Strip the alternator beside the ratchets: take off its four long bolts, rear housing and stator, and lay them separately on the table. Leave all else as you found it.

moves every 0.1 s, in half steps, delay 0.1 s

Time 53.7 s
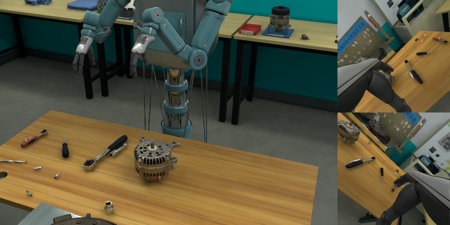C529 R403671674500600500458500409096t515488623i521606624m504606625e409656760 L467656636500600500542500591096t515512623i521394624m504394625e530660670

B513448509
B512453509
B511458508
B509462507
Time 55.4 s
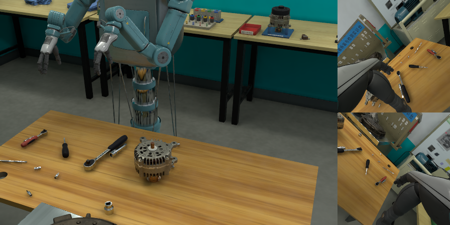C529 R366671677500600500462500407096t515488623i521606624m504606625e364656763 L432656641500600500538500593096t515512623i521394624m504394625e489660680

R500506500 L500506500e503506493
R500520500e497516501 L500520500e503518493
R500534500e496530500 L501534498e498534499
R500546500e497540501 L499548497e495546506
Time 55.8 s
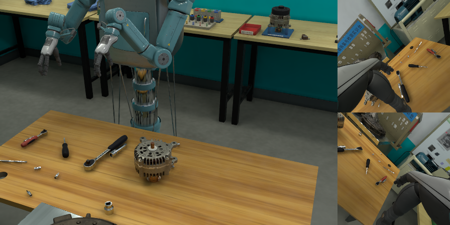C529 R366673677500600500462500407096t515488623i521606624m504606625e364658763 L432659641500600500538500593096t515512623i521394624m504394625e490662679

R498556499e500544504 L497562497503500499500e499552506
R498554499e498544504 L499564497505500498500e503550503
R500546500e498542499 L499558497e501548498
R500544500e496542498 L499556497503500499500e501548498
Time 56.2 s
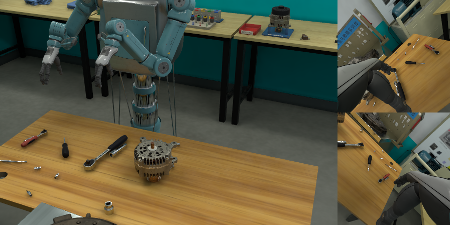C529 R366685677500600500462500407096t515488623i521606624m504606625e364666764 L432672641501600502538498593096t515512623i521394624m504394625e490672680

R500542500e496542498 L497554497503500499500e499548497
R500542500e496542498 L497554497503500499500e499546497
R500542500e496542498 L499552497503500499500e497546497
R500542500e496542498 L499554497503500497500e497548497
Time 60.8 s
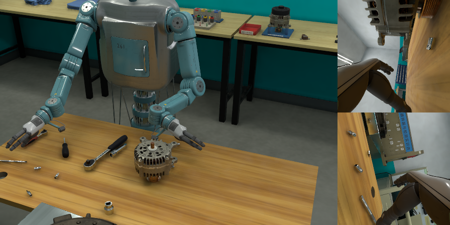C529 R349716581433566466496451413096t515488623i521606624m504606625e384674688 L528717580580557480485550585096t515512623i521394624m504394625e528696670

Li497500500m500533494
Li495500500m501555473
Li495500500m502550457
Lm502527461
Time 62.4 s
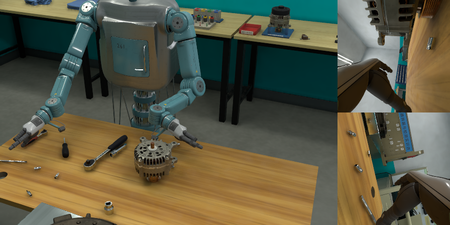C529 R349716581433566466496451413071t515488623i516605624m506544580e384674688 L528717580580557480485550585072t515512623i515395624m506457574e528696670

Rm500500495
Rt500501500i500499500 Lt500499500i500505501
R500498504502500496500t500506502i500494502 L500500500501500503500t500494502i500512502
R499492513501500492500t500511501i500489501 L500498500499500508500t500488501i500516497
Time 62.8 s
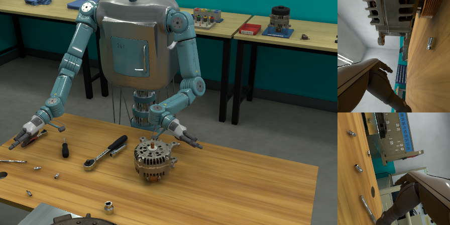C529 R349716581434567466496451413070t515489623i516604624m506544574e384674688 L528717580579558481485550585069t515511623i515398625m506457574e528696670

R496484529499500487500t500514500i499485498 L502496501498502514500t500486501i500514494
R494478543500500480500t500511498i500488496 L502492501497502521500t500489498i500512487
R494470557500500471500t500509493i500490489 L504492500498502528500t500491493i501511486
R495464566500500465500t500511486i501489484 L504492500496504533500t500489486i501510490
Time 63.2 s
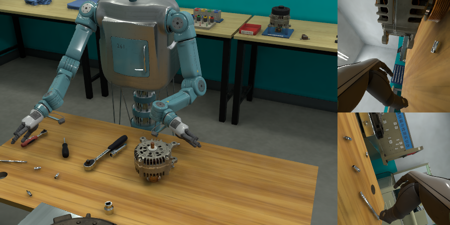C529 R349712588442574466490453412047t515504623i515587622m506544574e379680696 L528717580572567479479549585043t515496624i515418615m506457574e530696671

R495460570501500463500t501511485i501490487e441516568 L504490502495504535500t500490484i501510495
R497460571501500463500t501511489i501490494 L504490502496504538500t501489488i501509498
R495464570501500463500t501512495i501490499 L504492500496502538500t501489494i501506499
R496466568499500462500i500495500 L503494499497502536500t501490498i500503500
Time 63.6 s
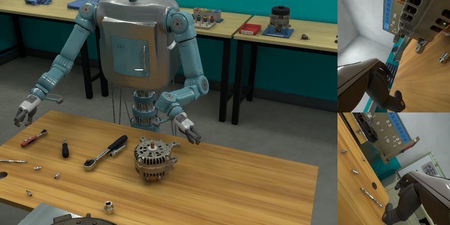C529 R348705602463587467479457412026t517518608i517573608m506544574e368684710 L528716580551582475469544584023t516482607i517431607m506457574e533696675

R499472570499500462500t500503499i500496500 L497498497497504536500t500497500e516498509
R502482569499500462500 L493502492495504535500
R506494569502500461500 L489506491495504535500t500499500i500501500
R509504568502500461500t500502500 L483510488496504538500
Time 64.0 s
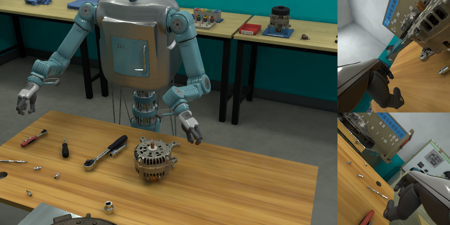C529 R350700617488593466469464412017t517523606i517568608m506543574e360684723 L526716579527592472460538584017t517477607i517432608m506457574e536696677

R511508568501500463500t500503500 L481512485496504538500t500494498i501507497m500500499
R513510569499500462500i500499499 L481514485497502536500t500498500i500501500m500500501
R514512567499500462500t500503499i501494498m500500499 L482514486497502536500i500499500m500500501
R514514567501498463500t500501500i500499500m500500501 L482514486494504537500
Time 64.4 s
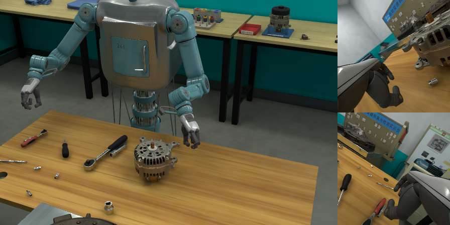C529 R353702632514593466460474412014t517526606i517567608m506543574e357685737 L521719576501595469453528584011t517472606i518435607m506457574e535697678

R514514567502498461500i500501500m500500501 L481516485494504537500
R514514567502500461500 L480518487497504536500
R514514567501500463500i500501500 L482518487497504536500
R515514568501498463500 L482520486497504536500
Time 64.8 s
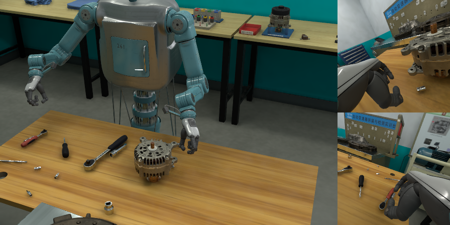C529 R357704646539586468455487412013t517527606i517567607m506543574e356684752 L516722572475591467450517585013t517473606i517433607m506457575e535697679

R513514563500498465500 L482524486496504538500
R513512554501500470500 L482526486494502537500
R511510540501500478500 L485526489496502533500
R507506527500500485500 L486524492498502530500
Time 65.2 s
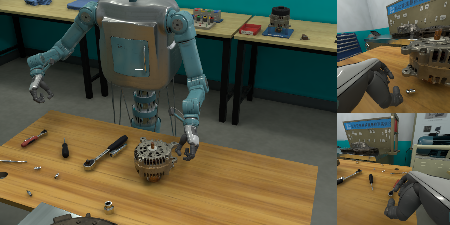C529 R360706659558575468454498411013t517527606i517567607m506543574e357682766 L511727569451580465448506585013t517473606i517433607m506457575e535697679

R502502514 L490518493497502521500
L494512495498502514500
hold
hold
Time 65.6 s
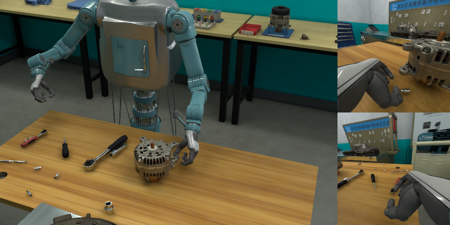C529 R361707662561572468454500411013t517527606i517567607m506543574e358681769 L509729568440571464449500586013t517473606i517433607m506457575e536697679

L500500500500500500500
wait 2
L494504499
L485510500500502500500
L476516500500504500500
L469520497500506500500
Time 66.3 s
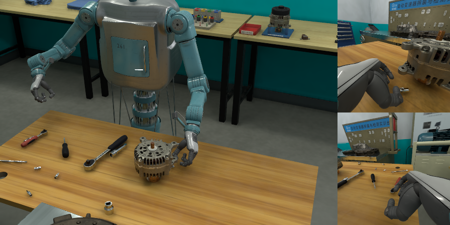C529 R361707662561572468454500411013t517527606i517567607m506543574e358681769 L508730568439571465450500586013t517473606i517433607m506457575e536697678

L471520496
L480512495
L490508498
L496502498
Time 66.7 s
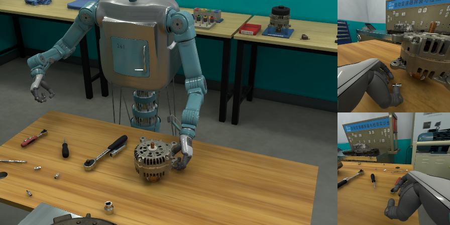C529 R361707662561572468454500411013t517527606i517567607m506543574e358681769 L502734567438571466452500588013t517473606i517433607m506457575e533697677

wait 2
L500500500
L498504499
L496506498
L498506499
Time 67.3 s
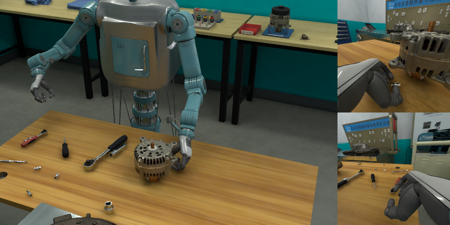C529 R361707662561572468454500411013t517527606i517567607m506543574e358681769 L502735567438571466452500588013t517473606i517433607m506457575e532697677

L500506500
L500508500
L500508500
L500508500
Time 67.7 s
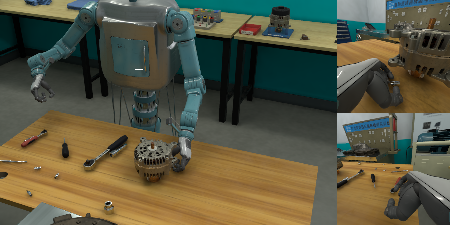C529 R361707662561572468454500411013t517527606i517567607m506543574e358681769 L501736567439571466452500588013t517473606i517433607m506457575e532697676

L500510500
L500500500i500500501
hold
Li500499501
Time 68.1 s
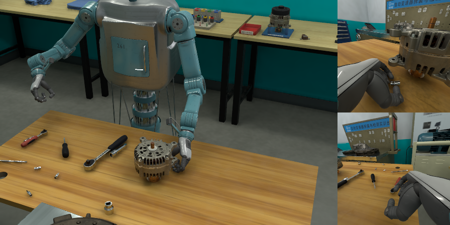C529 R361707662561572468454500411013t517527606i517567607m506543574e358681769 L501736567438571466452500588013t518473606i518433607m506457575e532697676

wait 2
Li499500500
Lt500495500i500505500
L500502500
L500504500i501505500
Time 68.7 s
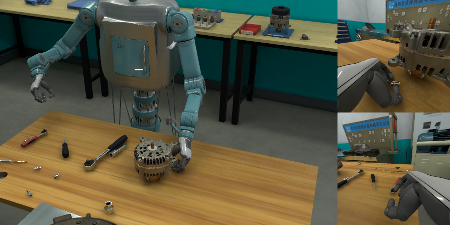C529 R361707662561572468454500411013t517527606i517567607m506543574e358681769 L501736567439571466452500588010t517471606i517435608m506457575e532697676

Li501505500
L500506500i500505500
Lt500498500i500505500
L500504500t500497500i501505500
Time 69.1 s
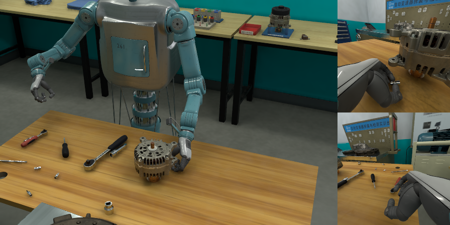C529 R361707662561572468454500411013t517527606i517567607m506543574e358681769 L501736567438571466452500588004t518468606i518441608m506457575e532697676

Lt500496500i501505500
Lt500500499i500501499
Lt500496497i501504496m500500497
Lt500492495i501508494
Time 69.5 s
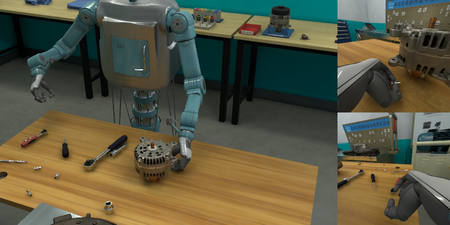C529 R361707662561572468454500411013t517527606i517567607m506543574e358681769 L501736567439571466452500588002t518467606i519443608m506457575e532697676

Lt500490495i501509495m500500497
L500504500t500490496m500500497
Li502509496m500500497
Lm500500497
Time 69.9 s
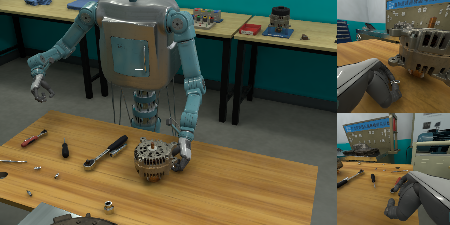C529 R361707662561572468454500411013t517527606i517567607m506543574e358681769 L501737567439571466452500588000t518466606i519444607m506456570e531697676

Lm500500497
hold
Lt500490495m500500497
hold
L500502500m500500497
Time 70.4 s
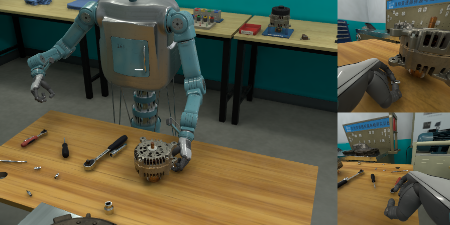C529 R361707662561572468454500411013t517527606i517567607m506543574e358681769 L501737567438571466452500588000t519466606i520444607m506456566e532697676

hold
hold
L500504500m500499499
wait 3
L501502503
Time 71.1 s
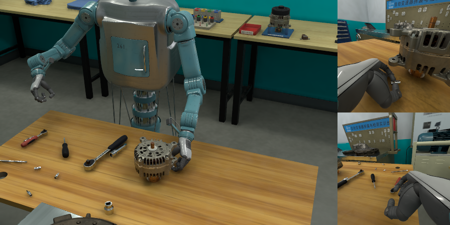C529 R361707662561572468454500411013t517527606i517567607m506543574e358681769 L501737567438571466452500588001t519466606i520444607m506455563e532697676

L504500506
L512494512
L518488519500502500500
L524480529t501492496i500508496
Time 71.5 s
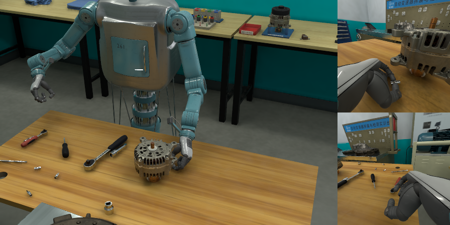C529 R361707662561572468454500411013t517527606i517567607m506543574e358681769 L503736569439571466452500588001t518466606i520444607m506455563e533698678

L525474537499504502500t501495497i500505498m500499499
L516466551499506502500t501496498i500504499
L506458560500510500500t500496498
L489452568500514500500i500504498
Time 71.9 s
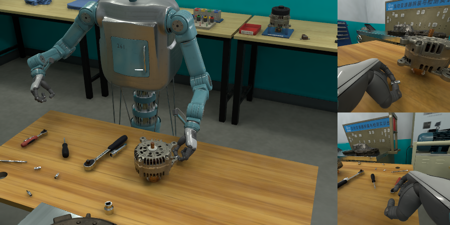C529 R361707662561572468454500411013t517527606i517567607m506543574e358681769 L507730578437571468455500589001t519466606i519444608m506454562e539697685

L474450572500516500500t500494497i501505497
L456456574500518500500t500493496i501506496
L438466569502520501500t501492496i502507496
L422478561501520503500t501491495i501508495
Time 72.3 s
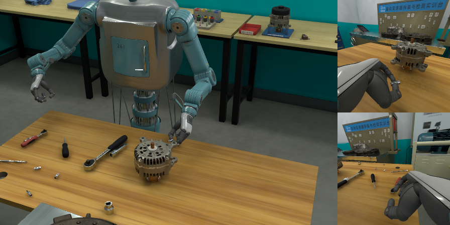C529 R361707662561572468454500411013t517527606i517567607m506543574e358681769 L500720593434571476466500594001t518466606i519444608m506454562e545696696

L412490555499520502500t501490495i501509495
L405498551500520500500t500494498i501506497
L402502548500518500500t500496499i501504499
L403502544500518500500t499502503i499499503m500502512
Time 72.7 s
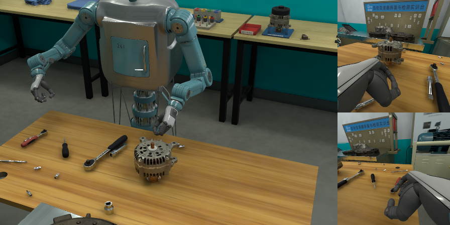C529 R361707662561572468454500411013t517527606i517567607m506543574e358681769 L481718605431571485479500598000t519460604i520449605m506454562e541698701

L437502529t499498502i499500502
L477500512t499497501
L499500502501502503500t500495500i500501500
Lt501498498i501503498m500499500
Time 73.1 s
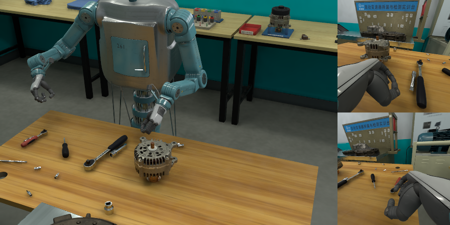C529 R361707662561572468454500411013t517527606i517567607m506543574e358681769 L470718610430571490485500599000t517460607i519448608m506457573e535700703

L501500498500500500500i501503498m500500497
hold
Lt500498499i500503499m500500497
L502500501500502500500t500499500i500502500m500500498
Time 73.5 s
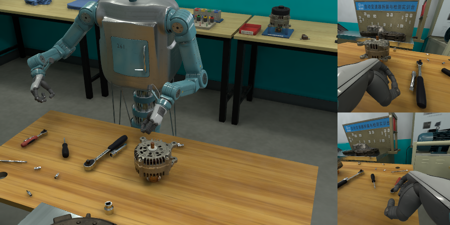C529 R361707662561572468454500411013t517527606i517567607m506543574e358681769 L470718610430571490486500599000t518460606i520449607m506457571e535700702

L505500498499506497500t499505502i499495500m499500500
L512502497496510494500t499512500i498485500m500500502
L520502496493518490500t499515499i498480500
L526502496491526487500t499514500i498484500m500500502
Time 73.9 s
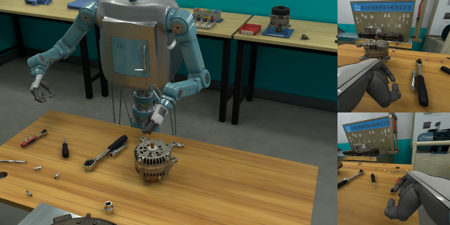C529 R361707662561572468454500411013t517527606i517567607m506543574e358681769 L472718610432573493491502600005t517468607i518439608m506456571e538699701

L531502494490530484500m500500503
L534504493490532484500
L534502493488534483500t500501500
L534502493488534483500
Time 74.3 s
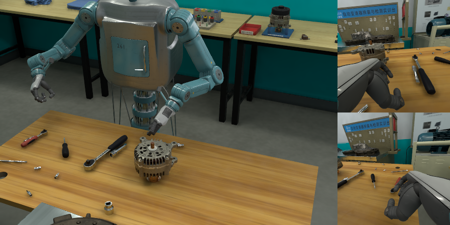C529 R361707662561572468454500411013t517527606i517567607m506543574e358681769 L479719609440580501514510599021t516478607i517427608m506457574e552693693

L533502495490534484500
L533504495490532482500
L532502492489532482500
L532502492488534483500
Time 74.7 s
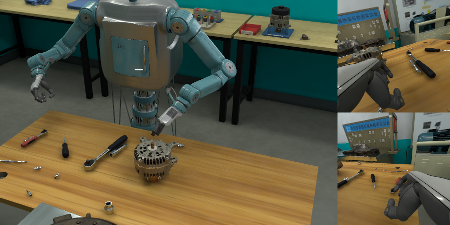C529 R361707662561572468454500411013t517527606i517567607m506543574e358681769 L486720608451587507539514591021t517478607i517427608m506456574e565682683

L533504495490534484500
L533502495490532484500
L532502497488532483500
L532504497489534482500
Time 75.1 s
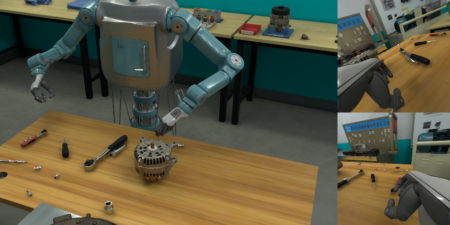C529 R361707662561572468454500411013t517527606i517567607m506543574e358681769 L494721607464593510561515578021t517478607i517427608m506456574e572671675

L532504497489534482500
L533504495490534482500
L530504496490534484500
L530504496488532483500
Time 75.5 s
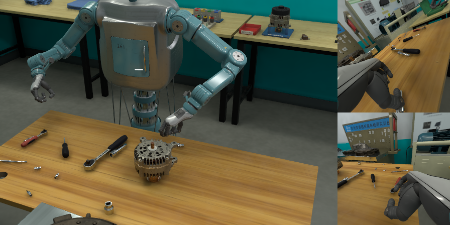C529 R361707662561572468454500411013t517527606i517567607m506543574e358681769 L501722606479597509580512559021t517478607i517427608m506456574e575665670

L532504497489532482500
L532504497489532482500
L530508496490532484500
L527514499491528487500
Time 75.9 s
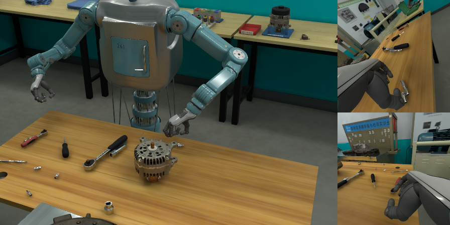C529 R361707662561572468454500411013t517527606i517567607m506543574e358681769 L508723606493600504593505538021t517478607i517427608m506456574e575662668

L521522498493520490500
L512528499496512494500
L504526500498506495500
L502520501499502497500
